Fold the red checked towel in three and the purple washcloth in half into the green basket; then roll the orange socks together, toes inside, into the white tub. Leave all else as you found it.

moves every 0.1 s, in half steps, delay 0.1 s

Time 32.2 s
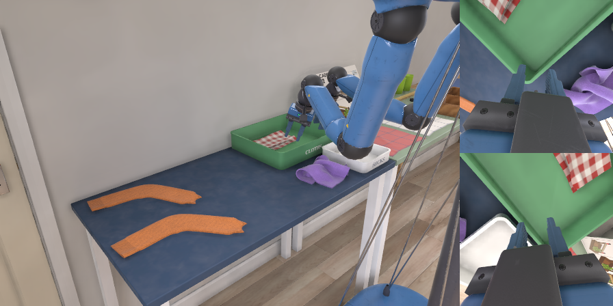C525 R589635606482595523478473594037e657607547 L556635574476595523593529476037e587606490

R542512414481546505500 L565514416508436481500
R544512415481546505500 L566514415508436481504
R541512415481548505500 L566512415508434481500
R541512415481546505503 L565512416508436481505
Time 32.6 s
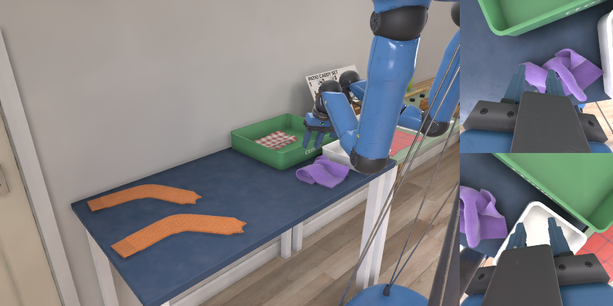C525 R598638587484597516513486598040e668609537 L571638556480596518596515524037e592609473

R542512414482546506500 L565512416508436481500
R541512415482546506500 L565512416506438482500
R526508444488530503500 L544508443504458488500
R509504479 L517504478
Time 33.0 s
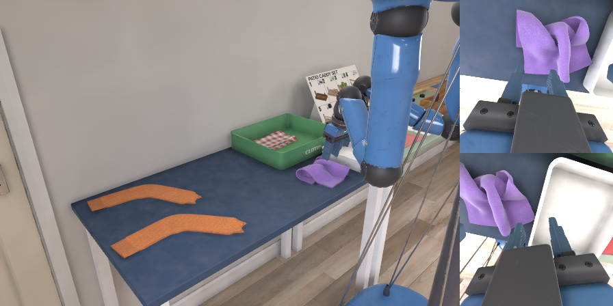C525 R607641569484598509546499589043e681610529 L584640538484598516576502565042e594610456

R500502500497502500500 L501502498500496497500
hold
R499500502
hold
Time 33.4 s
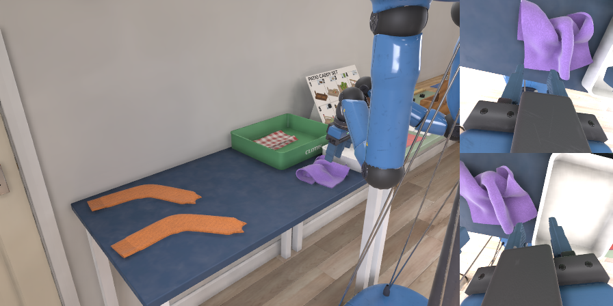C525 R607641569484598508548500588043e683610528 L585640538485598515573500568042e593610453

hold
hold
hold
hold
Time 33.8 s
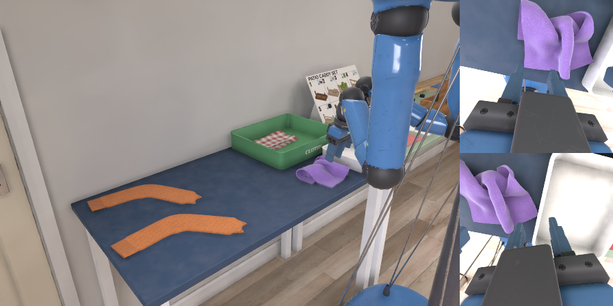C525 R607641568484598508548500588043e683610528 L585640537485598515573500568042e593610453

hold
L502500501
hold
L502500501
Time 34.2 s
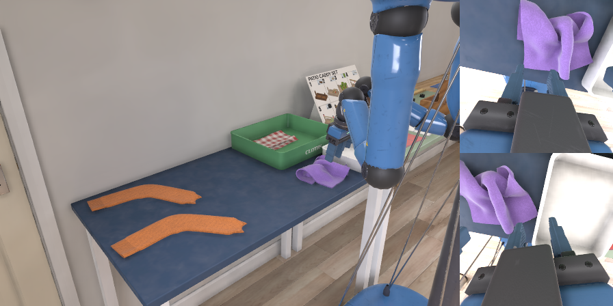C525 R607641568484598508548500588043e683610528 L585641538485598515573500568042e593610453

hold
hold
L500538503500504500500
L501574506498506499500
L499582504498508499500
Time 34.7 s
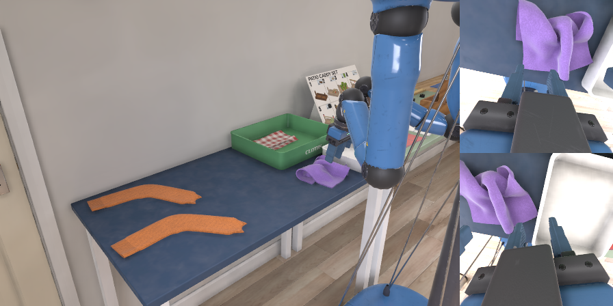C525 R607641568484598508548500588043e683610528 L585644538486598516574500567042e593610452

L499576504
L500562503503504500500
L502542501
L501530498500500500500
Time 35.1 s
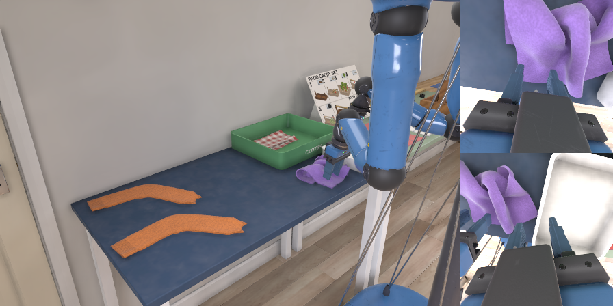C525 R607641568484598508548500588043e683610528 L585660539487598516577500564042e594609450

L501524498
L500514500
L500506500500500500490
L502506501500500500490
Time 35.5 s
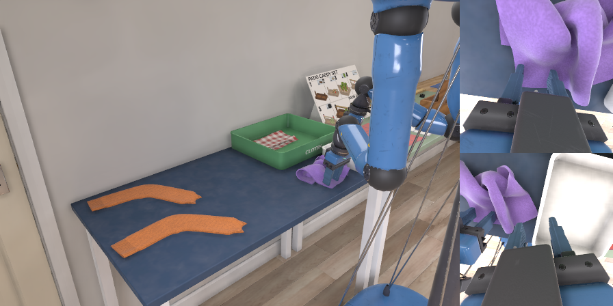C525 R607641568484598508548500588043e683610528 L585665539487598516577500564042e594609450

L505506504500500500490
L506506505500500500490
L506506505500500500490
L506506505500500500490
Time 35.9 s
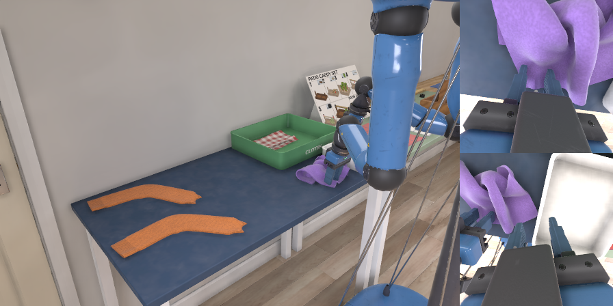C525 R607641568484598508548500588043e683610528 L586665540487598516577500564032e593609451

L506506505500500500490
L503506502498500499490
L500506500498500499490
L500506500500500500490
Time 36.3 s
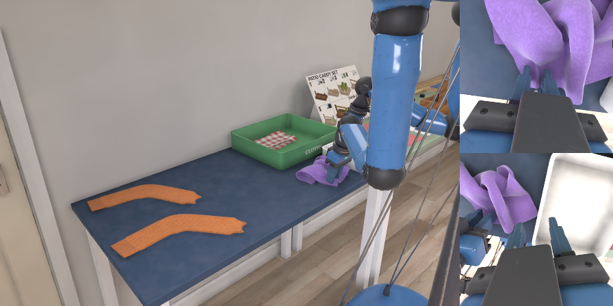C525 R607641568484598508548500588043e683610528 L587665541487598516577500564022e593609452

L500506500500500500492
L500506500500500500494
hold
hold
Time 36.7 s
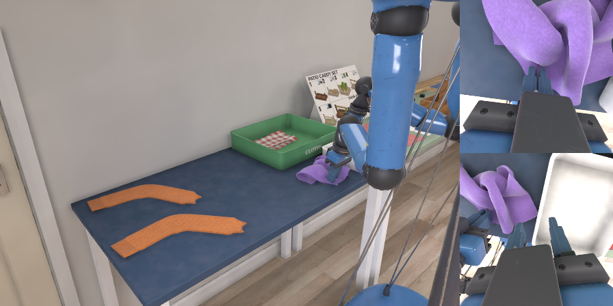C525 R607641568484598508548500588043e683610528 L587665541487598516577500564006e593609452

hold
R498512470498506496500 L469496484506494492500
R495522441498514493500 L439486471514490483500
R491522440498516493500 L429484465520492478490
R488518453496516495500 L429486465523496477500
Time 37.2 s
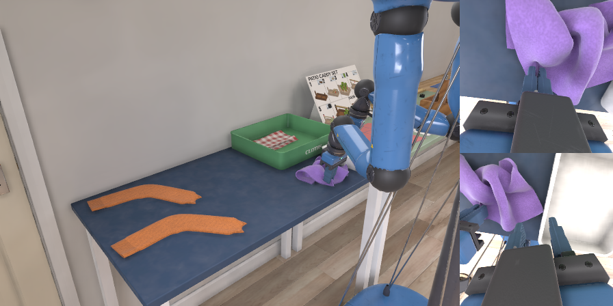C525 R607643562487599508552500585043e684610528 L581664538493598520574491566006e596609446

R487516462495514496500 L430490466522498479500
R488516470497512498500 L435494470520498480500
R492510484498508499500 L459496484511500489500
L485498496
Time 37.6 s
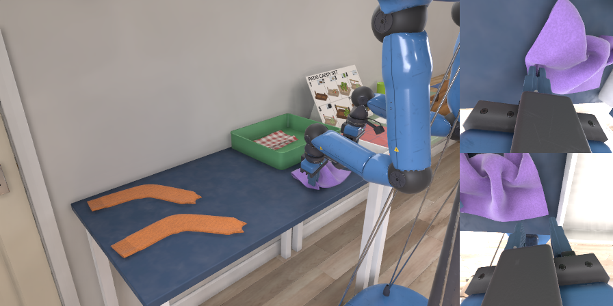C525 R604647553492599507561499579043e684610529 L566661530509593536570468564004e607607444

L497500500500500500500
R500500500 L501500498
hold
hold
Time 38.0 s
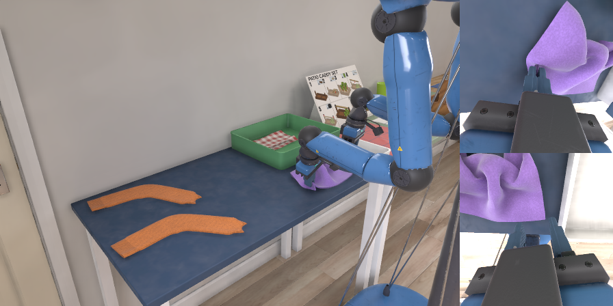C525 R604647552492599507562500578043e684610529 L564661530511592538569466564004e608607445

hold
R486538499505494506497
R474574498510490513500
R480572497507492513500
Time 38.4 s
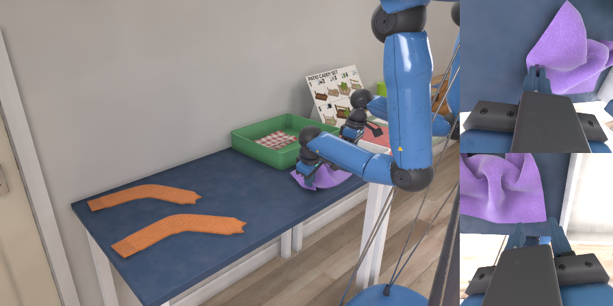C525 R602651552490599508561499580043e684610529 L564661530511592538569466564004e608607445

R490554497504496508500
R497540498
R498528499
R500514500
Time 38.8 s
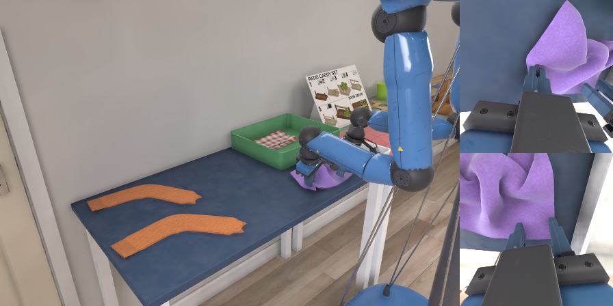C525 R600664552484598512558500582042e687609529 L564661530511592538569466564004e608607445

R500506500500500500490
R498506496500500500490
R496506495500500500490
R496506495500500500490
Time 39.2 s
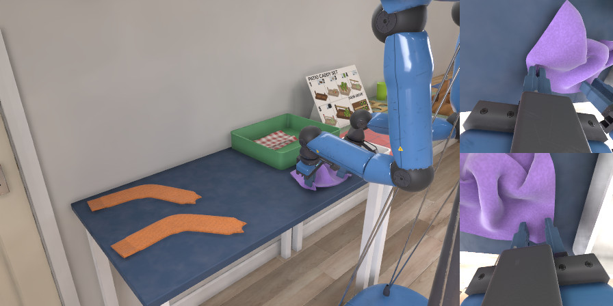C525 R599665552483598512558500582030e687609529 L564661529511592538569466564004e608607445

R498506493500500500490
R496506492500500500490
R496506495498500499495
R498506496498500499495
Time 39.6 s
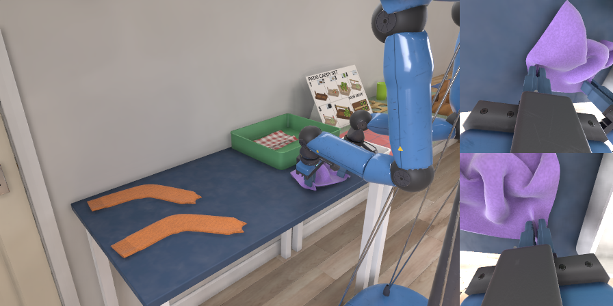C525 R598665550483598512558500582010e687609529 L564661530511592538569466564004e608607445

hold
hold
R495488506498502506500 L502486504501496506500
R486466517496506512500 L501468508500494510500
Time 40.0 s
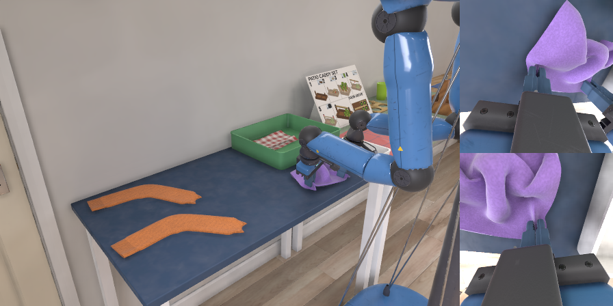C525 R598665550483598512558500581005e686610530 L564661530510592538569466564004e608607445

R480438532494512521500 L503448515501490516500
R475414542494516528500 L504430521502486520500
R478402548496516528500 L502418530503488522500
R481398554499516524500 L499412537504492521500
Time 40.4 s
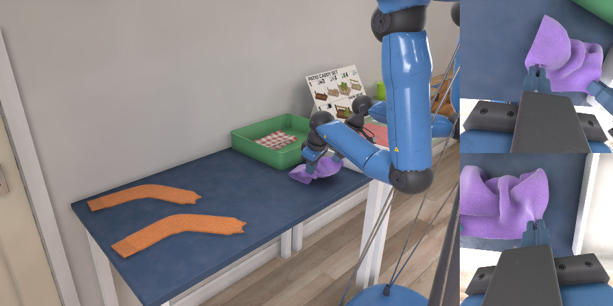C525 R593650558468594510564514575005e687609528 L565648533495592539568475569004e606607441

R486398560502516520500 L493406548509498515500
R491400561506516515500 L491404557511504509500
R496402560507516511500 L489404563509508507500
R501404561508516509500 L487404566509510507500
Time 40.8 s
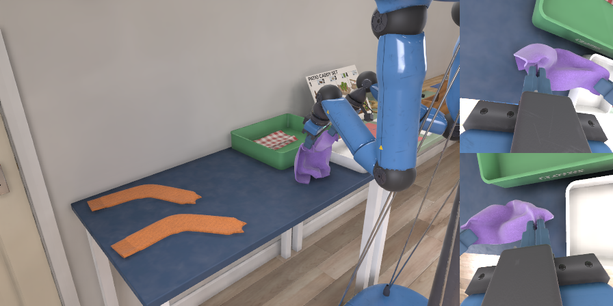C525 R591627570456588516570522568005e682610529 L564627544485588545570477568004e599609448

R501406561510516510500 L486404567511510506500
R501406564510516510500 L486404570512510507500
R500410568508516509500 L485408575511508509500
R498416574509514507500 L487416579511506509500
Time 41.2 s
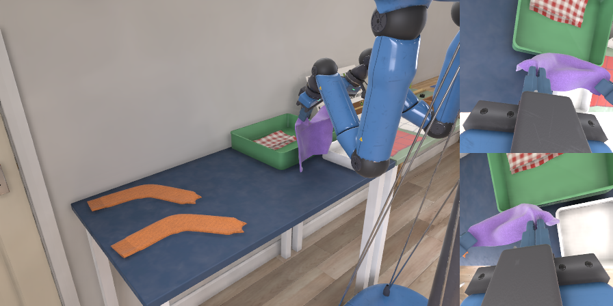C525 R591606584452583527576523561005e671610535 L560606560484583553576476561004e591610469

R497432579511508506500 L490432581508504509500
R495448578510504503500 L491448579505500509500
R494468563510502500500 L494468563504498508500
R492484547507502498500 L493484548502500507500
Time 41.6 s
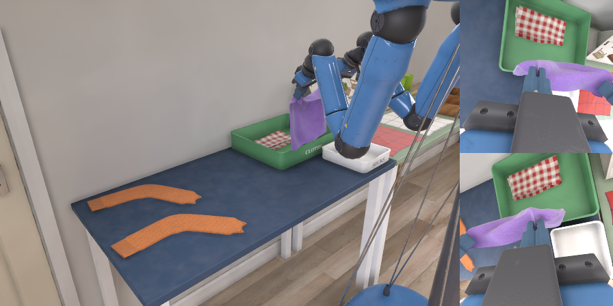C525 R590592601451580536578522559005e659607546 L558592577479579557578478559004e585605490

R489496534504502495500 L489498534496502505500
R488504529501500493500 L486506527493502502500
R491506518 L491506515494500501500
R496502505500500497500
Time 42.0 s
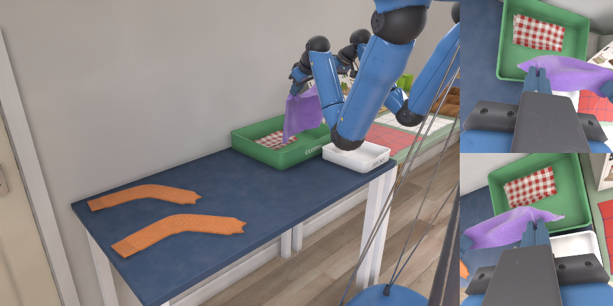C525 R588592609454581537579518559005e654605551 L556592585478581555579482559004e584602498

L500500500
L501498498
R501500498
hold
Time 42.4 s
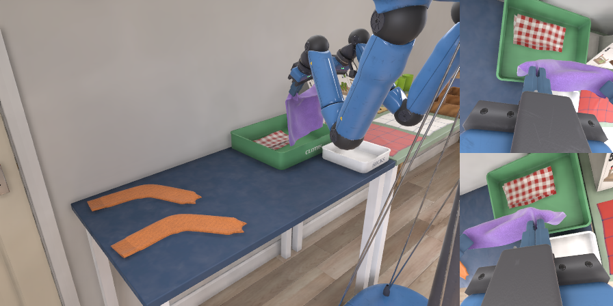C525 R587592609455581537579517559005e653605552 L555592585477581554579482559004e583602499

hold
L500500500
hold
hold
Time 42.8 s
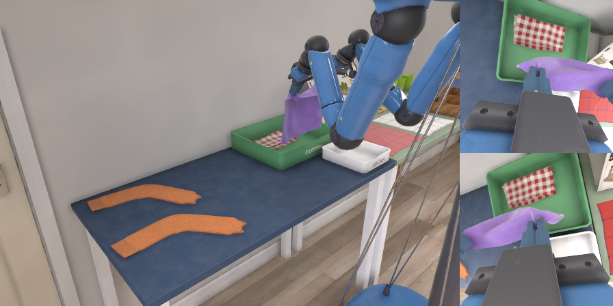C525 R587593609455581537579517559005e653605552 L555592585477581554579482559004e583602499

hold
hold
hold
hold
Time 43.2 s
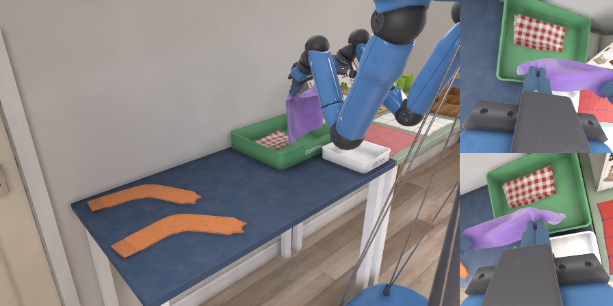C525 R587592609455581537579517559005e653605552 L555592585477581554579482559004e583602499

hold
hold
hold
hold
